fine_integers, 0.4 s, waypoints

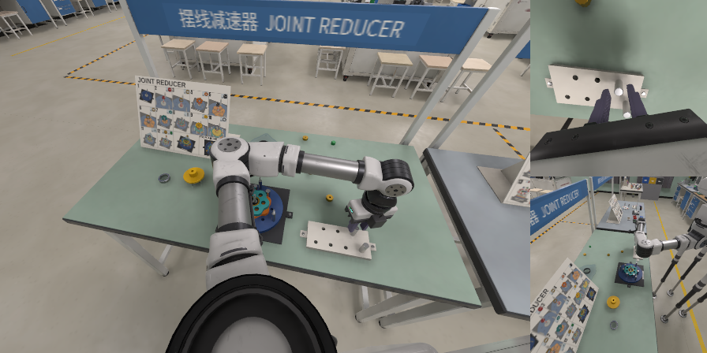R 492 -328 863, 0 0 -100, 0 -100 0, 30. Base. Head -9 49. Camera 248 -12 1419, 65 -10 -75, -15 -99 0
49159,-32841,86323,-31380,14,-26,2956,0,0,0,-1487,8494

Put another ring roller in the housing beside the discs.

49076,-32842,85967,-31433,8,-16,2956,-5,-4,0,-1494,8494
